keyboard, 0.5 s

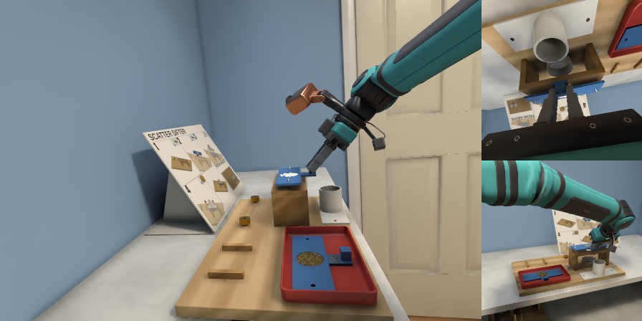R 165 140 649, -65 75 12, -19 0 -98, 17. Camera 279, -2 16 99, 99 10 0

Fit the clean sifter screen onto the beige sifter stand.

> f9 x17
